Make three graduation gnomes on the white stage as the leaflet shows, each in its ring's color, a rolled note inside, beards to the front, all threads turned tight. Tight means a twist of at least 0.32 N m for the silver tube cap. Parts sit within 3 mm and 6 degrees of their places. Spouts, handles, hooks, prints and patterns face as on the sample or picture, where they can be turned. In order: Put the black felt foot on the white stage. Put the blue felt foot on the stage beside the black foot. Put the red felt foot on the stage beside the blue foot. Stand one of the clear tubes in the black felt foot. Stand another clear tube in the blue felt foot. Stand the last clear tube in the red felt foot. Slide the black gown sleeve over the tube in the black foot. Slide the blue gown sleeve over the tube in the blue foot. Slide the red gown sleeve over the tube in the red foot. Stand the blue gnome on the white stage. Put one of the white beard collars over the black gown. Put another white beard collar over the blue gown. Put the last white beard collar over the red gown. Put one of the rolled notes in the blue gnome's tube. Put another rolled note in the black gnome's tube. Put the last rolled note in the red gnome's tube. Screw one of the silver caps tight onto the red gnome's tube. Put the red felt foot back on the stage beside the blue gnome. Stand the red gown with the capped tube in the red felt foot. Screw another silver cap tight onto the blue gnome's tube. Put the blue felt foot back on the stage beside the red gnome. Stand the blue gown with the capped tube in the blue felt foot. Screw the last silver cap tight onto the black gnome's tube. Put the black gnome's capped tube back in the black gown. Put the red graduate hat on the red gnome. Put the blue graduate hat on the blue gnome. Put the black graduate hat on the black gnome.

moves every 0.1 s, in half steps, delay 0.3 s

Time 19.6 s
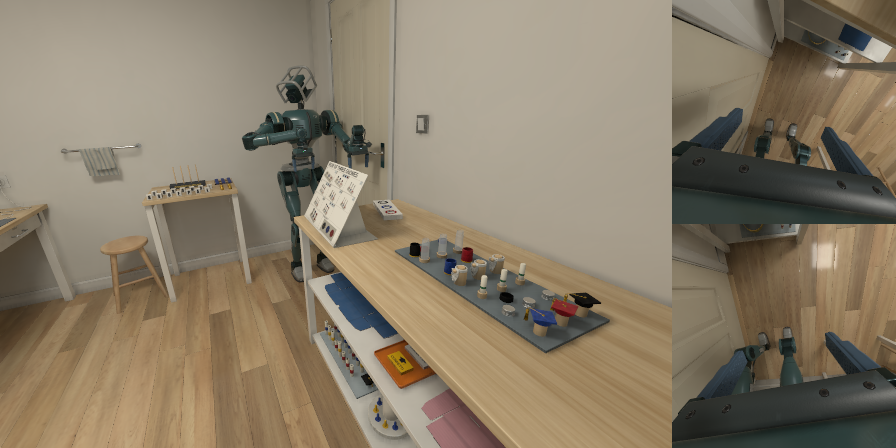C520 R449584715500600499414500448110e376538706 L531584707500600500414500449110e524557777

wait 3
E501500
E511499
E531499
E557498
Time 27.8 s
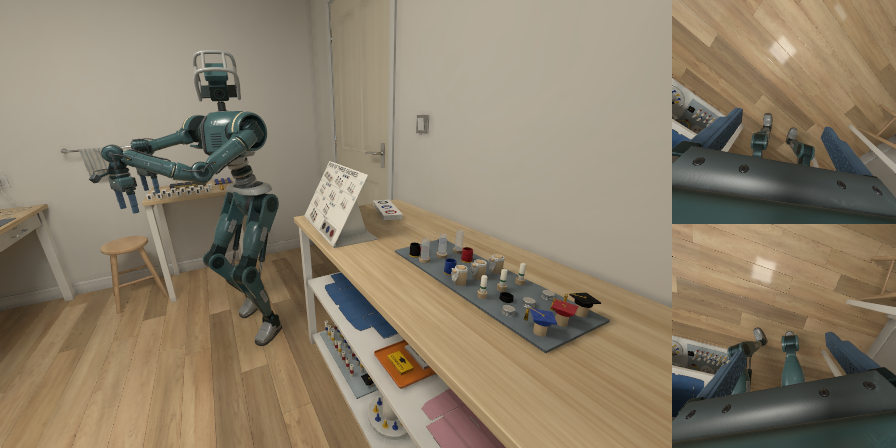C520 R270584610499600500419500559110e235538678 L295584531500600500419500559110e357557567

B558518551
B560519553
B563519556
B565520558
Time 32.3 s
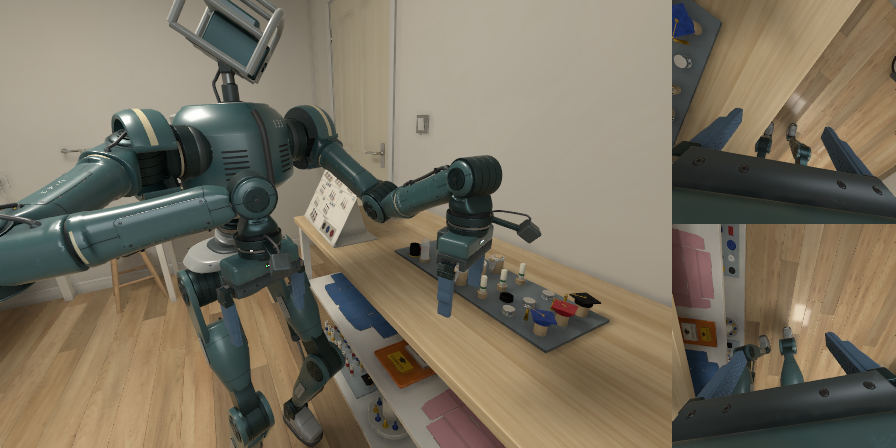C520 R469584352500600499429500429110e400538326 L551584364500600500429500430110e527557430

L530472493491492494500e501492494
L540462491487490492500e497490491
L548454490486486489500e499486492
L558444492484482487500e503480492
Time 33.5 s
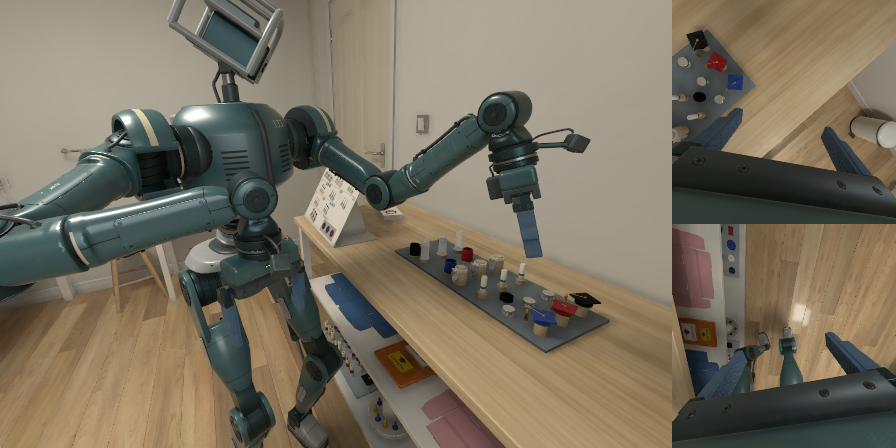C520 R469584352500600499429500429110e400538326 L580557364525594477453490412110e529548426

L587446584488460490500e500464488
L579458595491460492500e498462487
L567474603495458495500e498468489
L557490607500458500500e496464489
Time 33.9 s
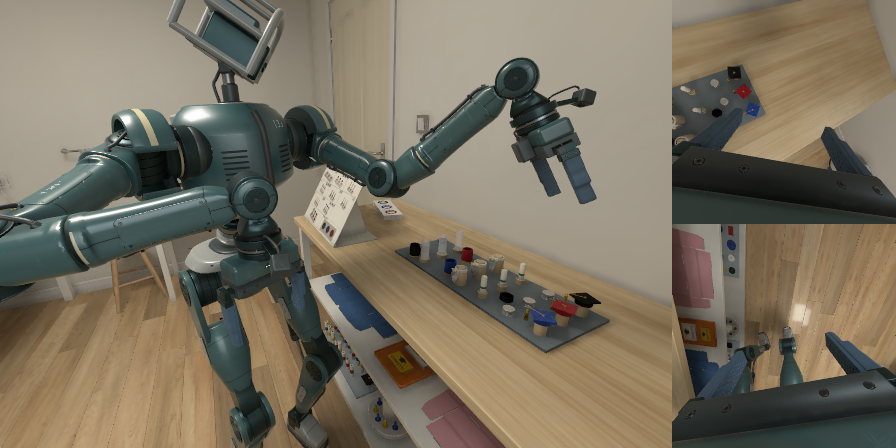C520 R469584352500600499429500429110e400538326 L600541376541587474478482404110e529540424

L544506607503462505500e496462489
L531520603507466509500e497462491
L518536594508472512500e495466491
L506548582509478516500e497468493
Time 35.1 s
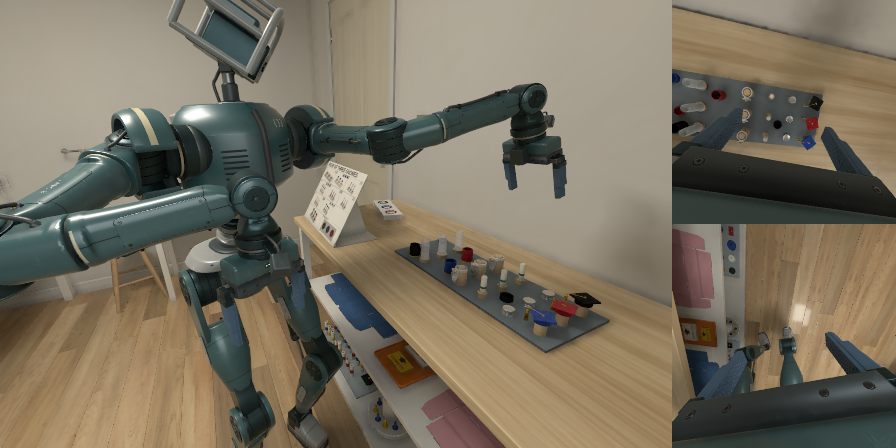C520 R469584352500600499429500429110e400538326 L617556426527596505532496405110e529519420

L475538479499514516500e503480505
L475534477498514514500e503482505
L478526476498514512500e503484505
L480520476496512510500e504488503
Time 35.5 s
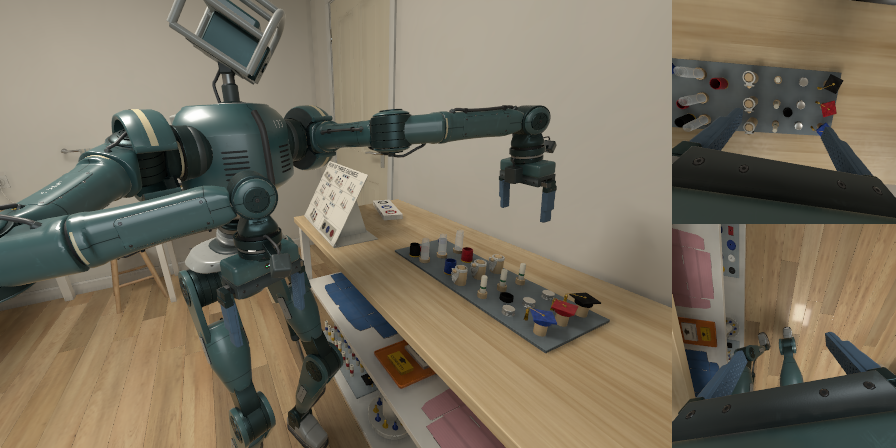C520 R469584352500600499429500429110e400538326 L611568424513599504523501403110e530514421

L483516479497512508500e504490503
L487512483497510508500e503490505
L490508488499506506500e503492505
L493506493499504504500
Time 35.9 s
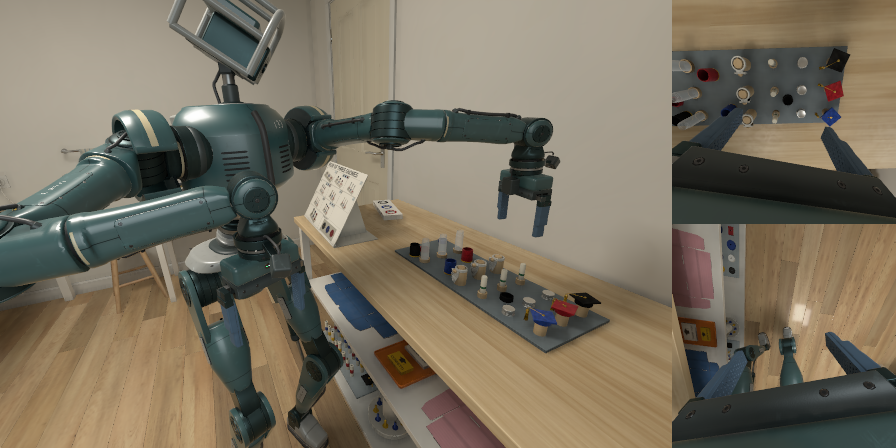C520 R469584352500600499429500430110e400538326 L607574419504600502513501401110e530511422

L497504495
hold
L500500500
hold
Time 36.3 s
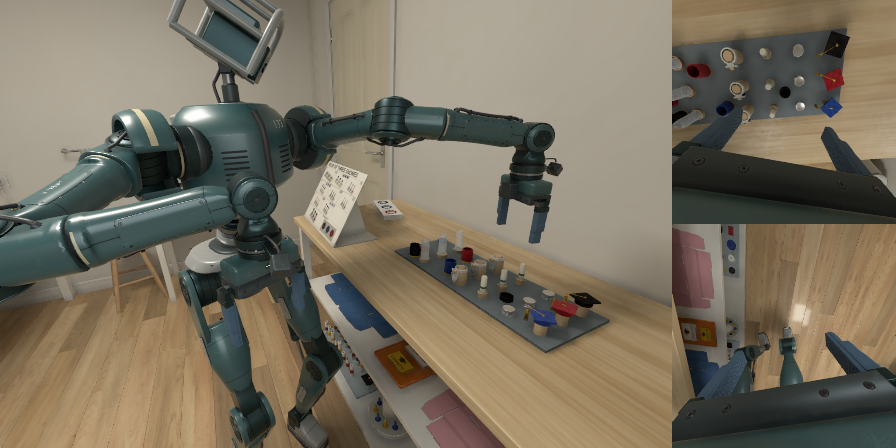C520 R469584352500600499429500429110e400538326 L604576416500600500507500400110e531509422

hold
R500504500 L500504500
R500516500e500514500 L500516500e498516498
R500532500e500530500 L500532500e498532498
R500546500e500542500 L500546500e500542500
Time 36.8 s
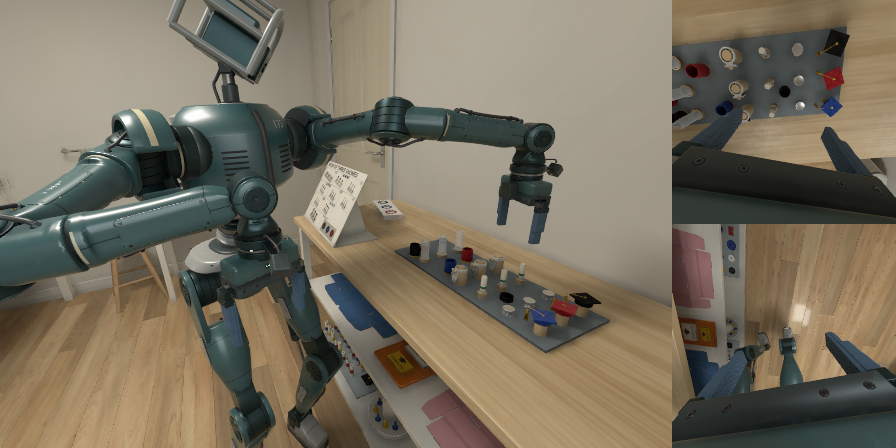C520 R469584352500600499429500429110e400538326 L604576416500600500507500400110e531510422

R500552500e500546500 L500552500e500546500
R500548500e500546500 L500548500e500546500
R500542498e500544500 L500542500e498544500
R500532500e500540500 L500532500e498538500
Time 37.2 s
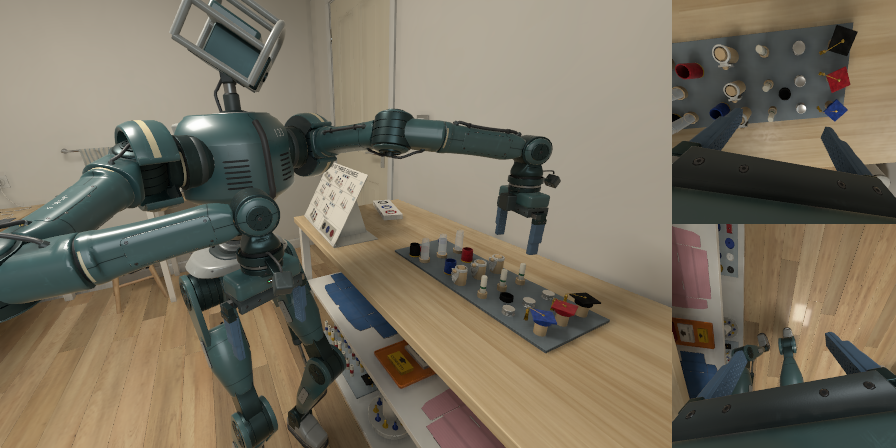C520 R469592352500600499429500429110e400543326 L604584416500600500507500400110e531515422

R500518500e500526498 L500518500e498524500
hold
hold
hold
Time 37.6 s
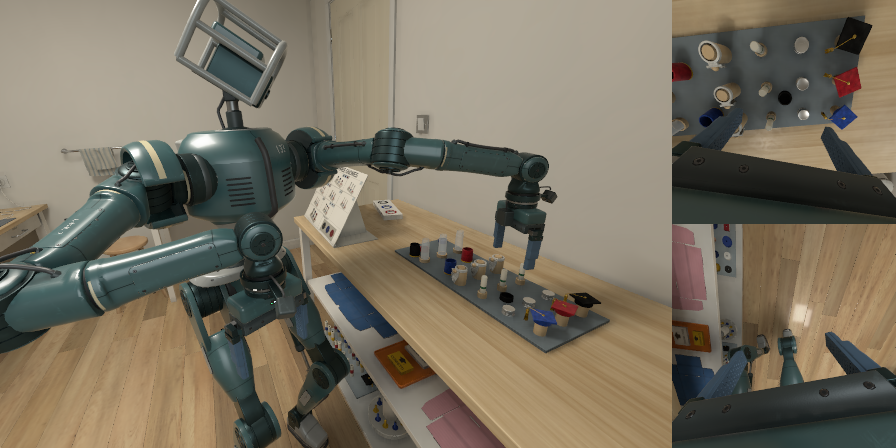C520 R469600352500600499429500430110e400553326 L604592416500600500507500400110e531525422

hold
L502492500500520500460
L500486500500544500460
L500494500500564500460
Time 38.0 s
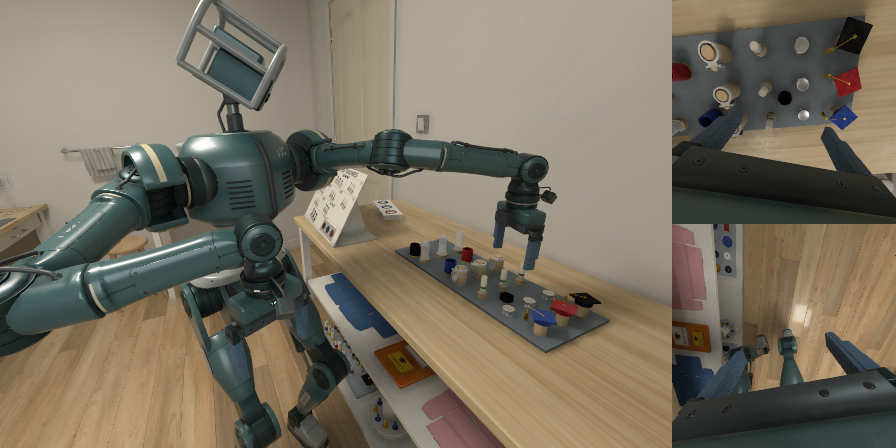C520 R469600352500600499429500429110e400554326 L604592416500600500507500400110e531526422

L500512500500578500460e502498502
L500520500500584500460e504498503
L500520500500584500465e502500502
L500520500498584500500e502502502
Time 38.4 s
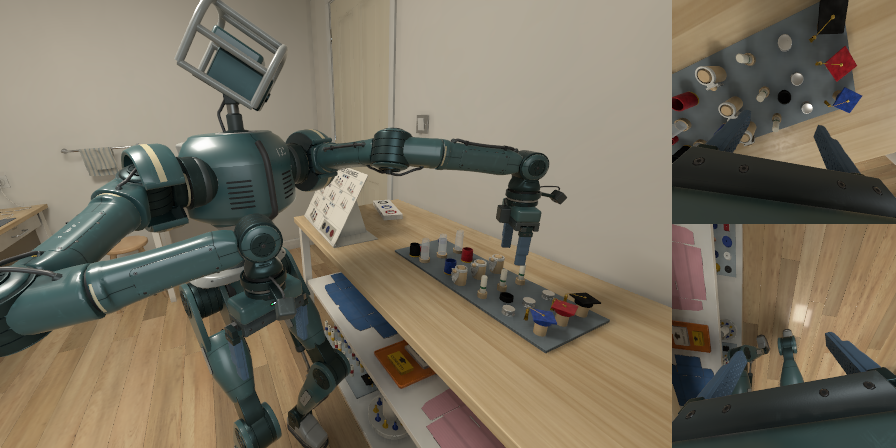C520 R469601352500600499429500430110e400554326 L604591416500600500472500404084e531525422

L500522500500578500500e504504503
L500524500500552500500e502510500
L500526500500524500500e502512500
L500518500
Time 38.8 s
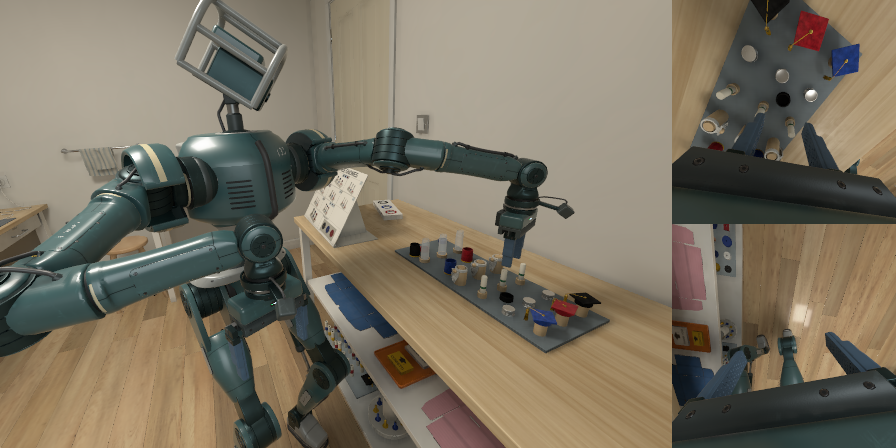C520 R469601352500600499429500429110e400554326 L604595416500600500422500438048e531525423

hold
hold
hold
hold
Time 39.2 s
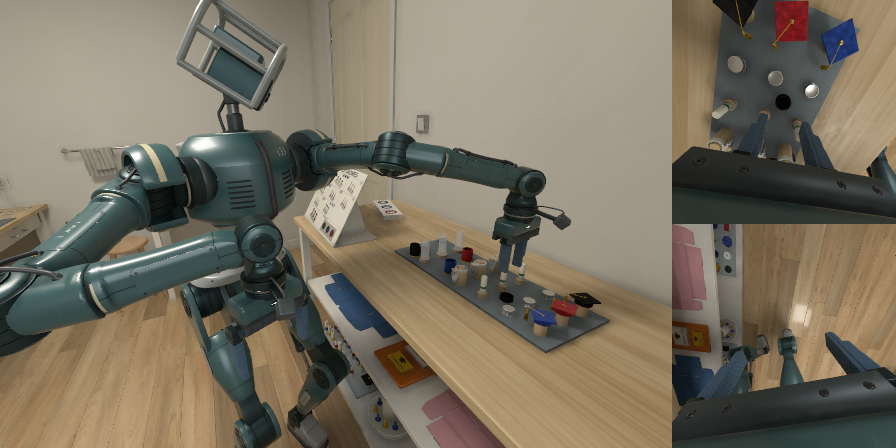C520 R469601352500600499429500429110e400554326 L604600416500600500412500452045e532527423

L502524498
L505552497
L504574499
L504578501
L500570502
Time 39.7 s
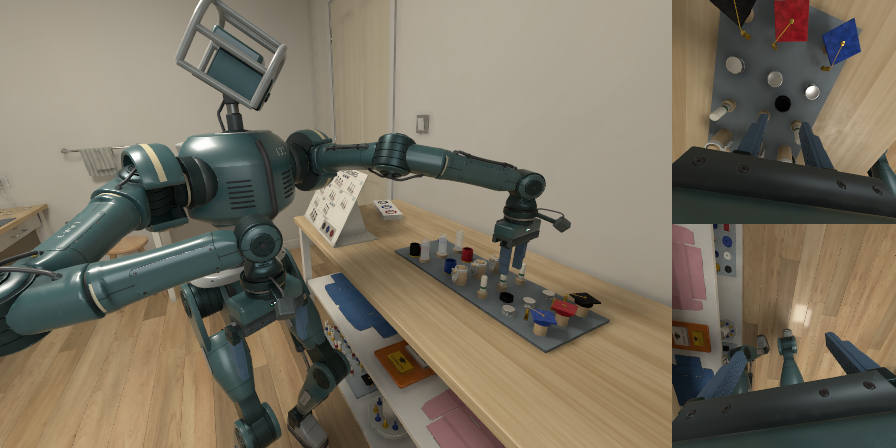C520 R469601352500600499429500429110e400554326 L604603416500600500412500452045e532528423

L500554500
L500528500
L500508500
L500500500
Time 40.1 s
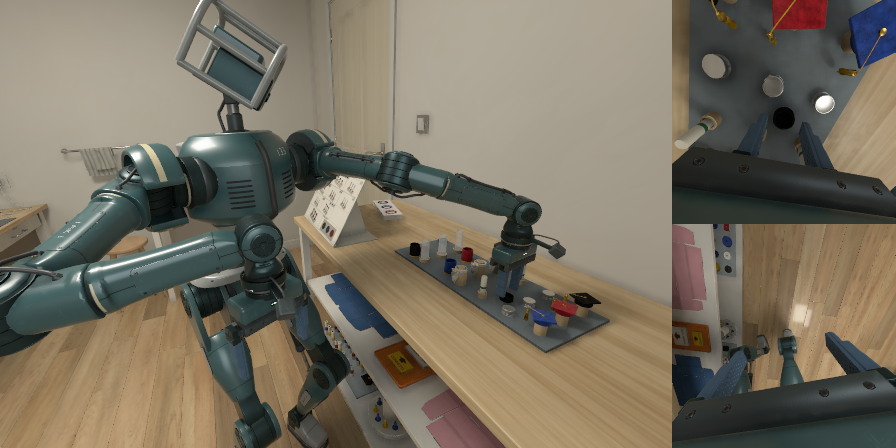C520 R469601352500600499429500429110e400554326 L605618416499600500412500452045e535538425

L500500500500500500482
hold
hold
L500500500
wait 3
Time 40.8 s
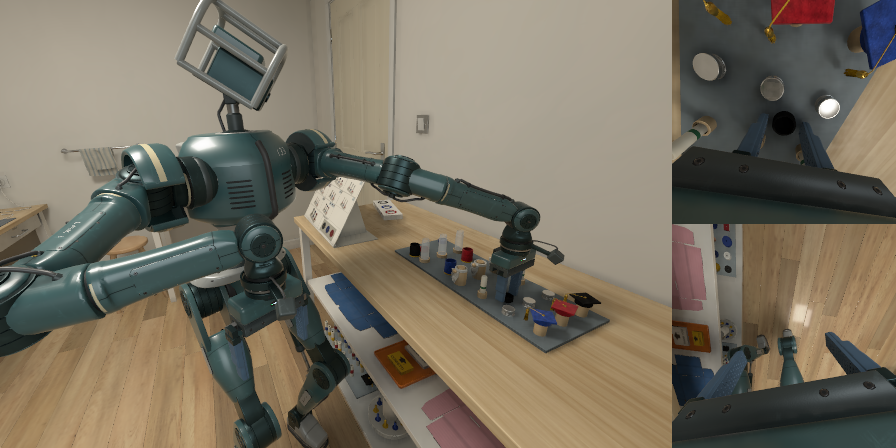C520 R469601352500600499429500429110e400554326 L605621416500600500412500452045e535540425

hold
hold
hold
hold
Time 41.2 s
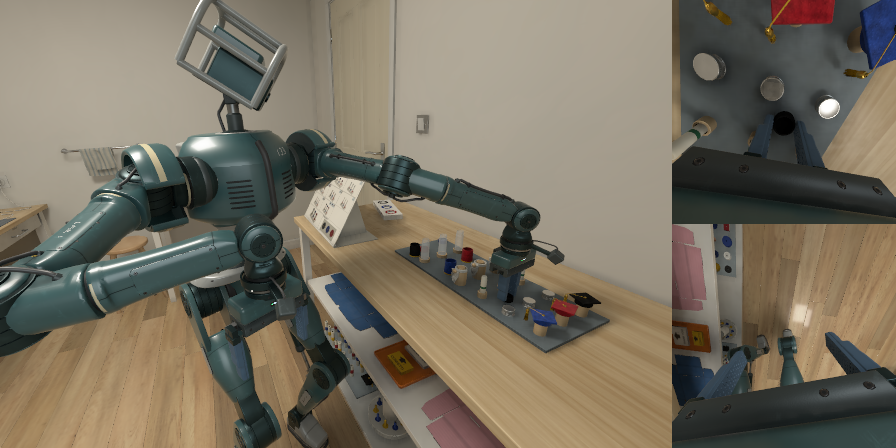C520 R469601352500600499429500429110e400554326 L605620416500600500412500452029e535540425

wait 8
L500488500
L500472500e496474497
L500452498
L500438500
L500430500
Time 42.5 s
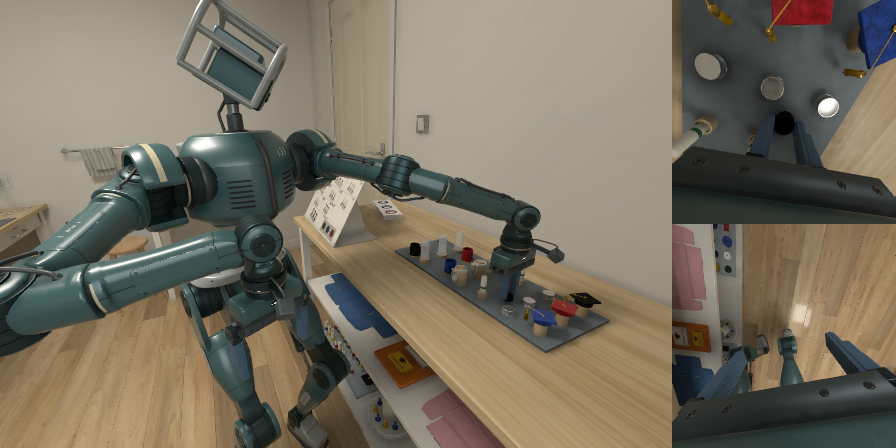C520 R469601352500600499429500429110e400554326 L605619416500600500412500452027e535540425

L500432500
L500446500
L500464500
L500482500
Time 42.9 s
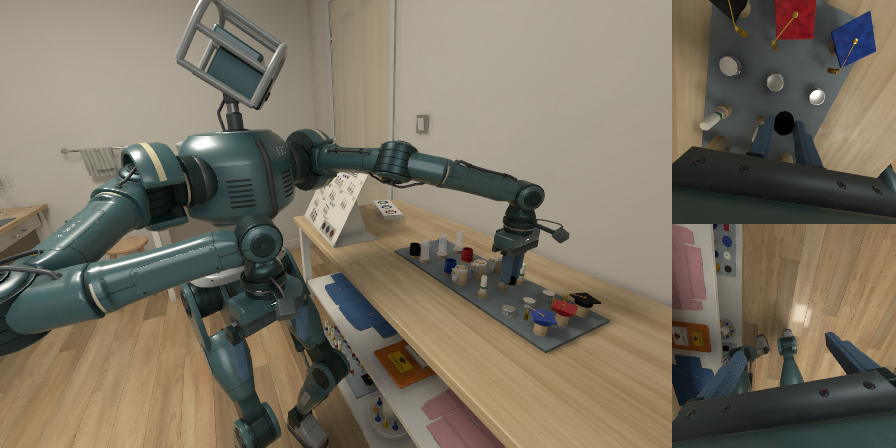C520 R469601352500600499429500429110e400554326 L605606416500600500412500452027e534532424

L500494500
hold
hold
B497501500
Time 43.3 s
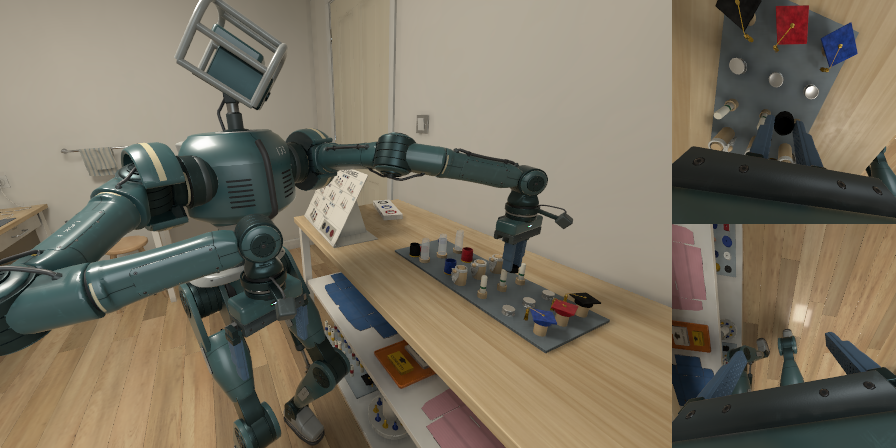C520 R469601352500600499429500429110e400554326 L605599416500600500412500452027e532528423

B488505499
B476510498
B463515497
B453519496
B447522496
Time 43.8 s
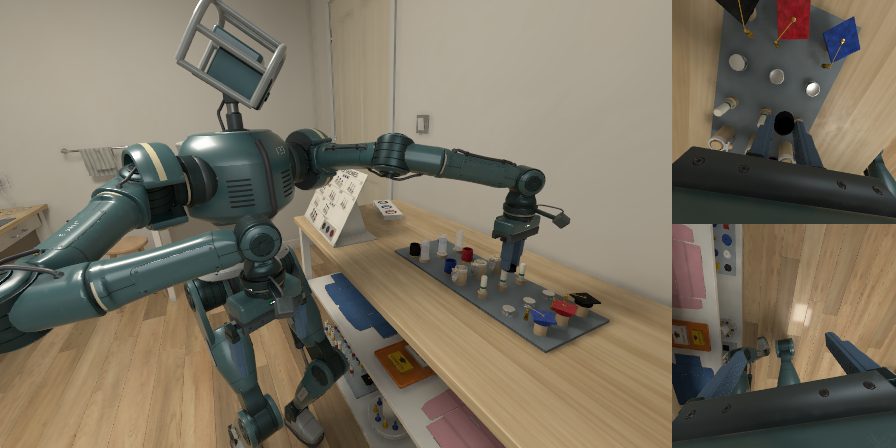C520 R467601355500600500429500430110e399554328 L604599418500600500412500452027e532528425

B443524496
B442524495
B443523495
B449521496
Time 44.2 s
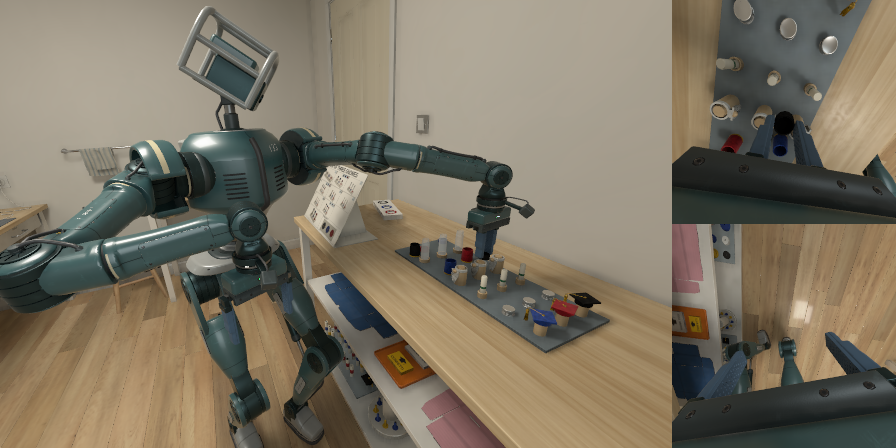C520 R458601375500600499428500430110e390554347 L595599437500600500412500453027e524528443

B457518497
B467514497
B479508498
B492503499
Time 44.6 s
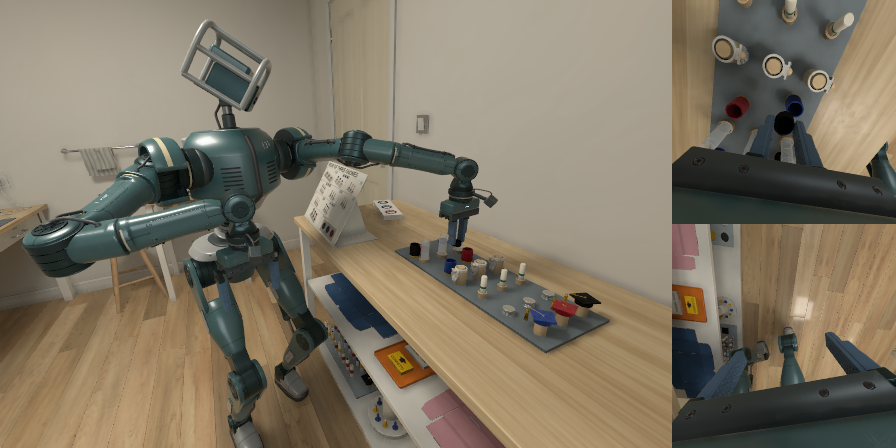C520 R447600398500600499427500431110e379554371 L585599458500600500411500454027e514528465

hold
hold
hold
hold
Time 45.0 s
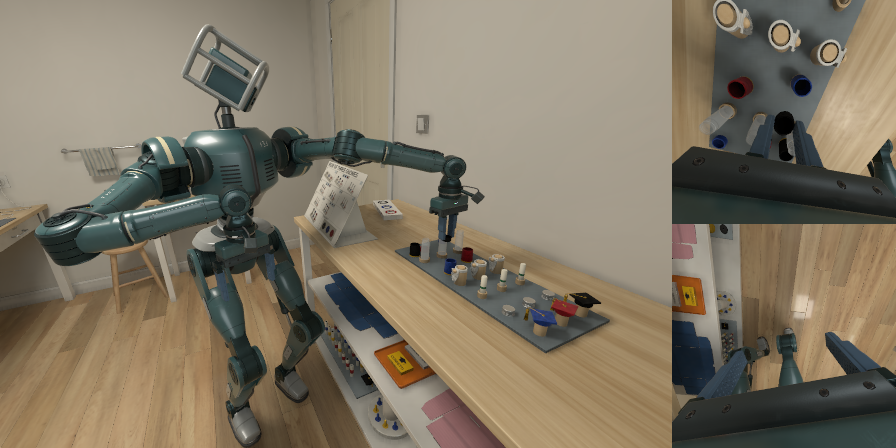C520 R444600406500600499427500432110e374554382 L582599465500600500411500455027e510528475

hold
hold
L499480510
L497462524
L492460557
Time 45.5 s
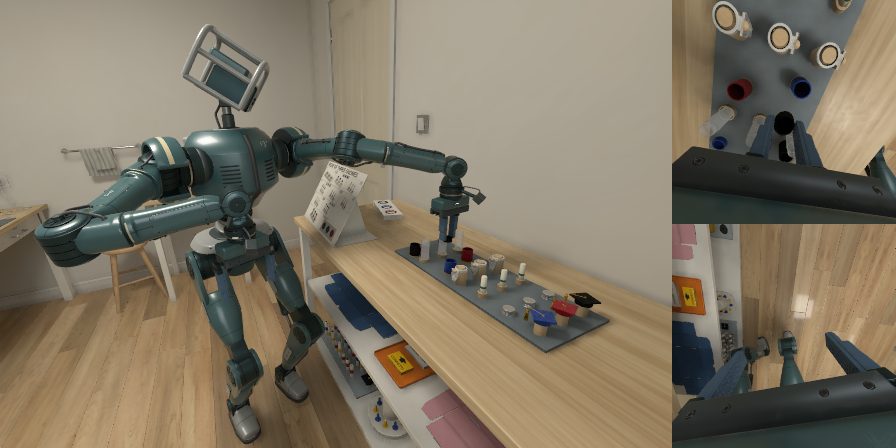C520 R444601405500600499427500432110e374554381 L582599465500600500411500455027e510528475

L485472593
L481486617e495462505
L480496624e504466513
L480504626e516476518
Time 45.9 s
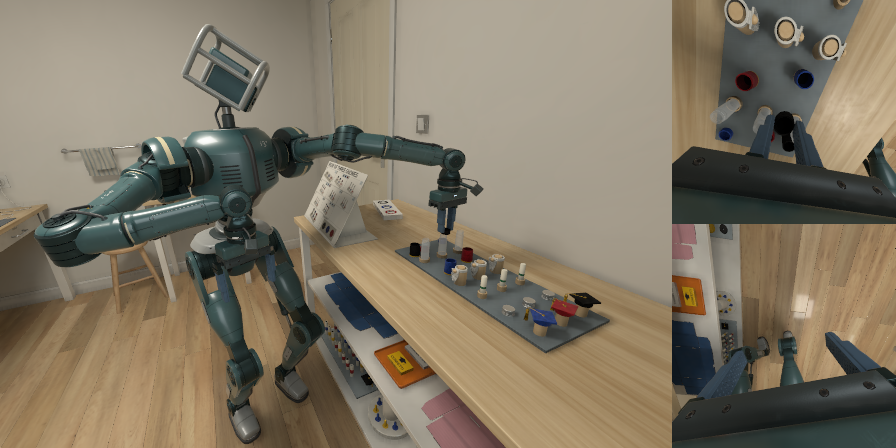C520 R444601405500600499427500432110e374554382 L581593471500600500411500455027e508524474

L482506627e521482523
L482506627e528484530
L480508626e533484537
L480506626
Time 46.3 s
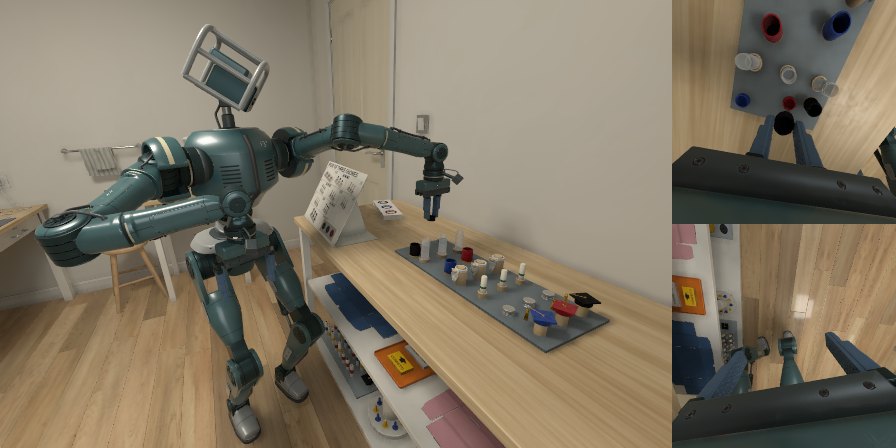C520 R444601405500600499427500432110e374554382 L577592497500600500411500455027e509517476

L482506627
L482506627
L480508626
L480506626e546494573
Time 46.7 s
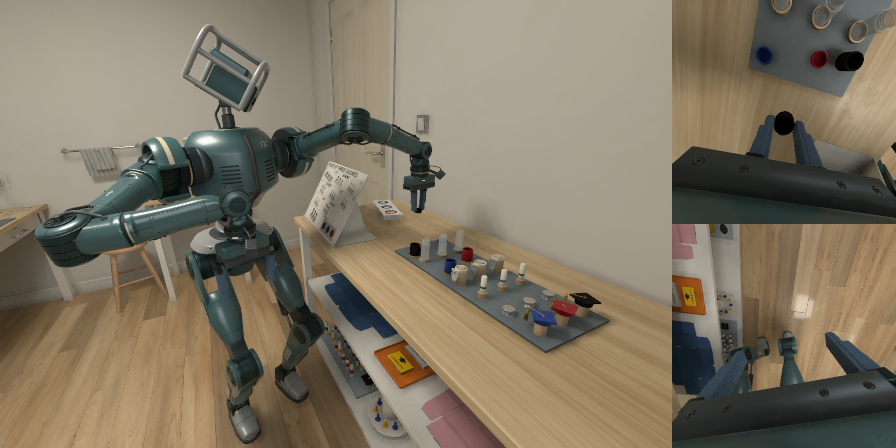C520 R444601405500600499427500432110e374554382 L573593524500600500411500455027e516513484

L482506627e543494579
L482506627e542500587
L480508626500500500500e537504592
L480506626498500498500
